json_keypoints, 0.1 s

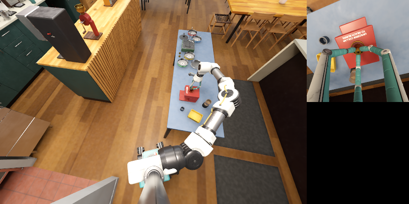R 598 -556 174, 0 0 -100, 33 -94 0, 14, tips 0 -14 198, 13 5 199, -10 7 199. Base. Camera 59 -25 1086, 46 -10 -89, -21 -98 -1
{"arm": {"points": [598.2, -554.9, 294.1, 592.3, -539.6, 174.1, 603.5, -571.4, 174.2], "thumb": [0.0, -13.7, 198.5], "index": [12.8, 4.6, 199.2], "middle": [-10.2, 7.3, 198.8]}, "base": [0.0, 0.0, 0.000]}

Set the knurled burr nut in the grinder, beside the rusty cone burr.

{"arm": {"points": [598.0, -555.0, 297.3, 592.5, -547.0, 177.3, 603.0, -564.0, 177.4], "thumb": [0.0, -7.3, 196.5], "index": [1.7, 0.0, 195.3], "middle": [-1.2, 2.3, 195.8]}, "base": [0.0, 0.1, 0.000]}
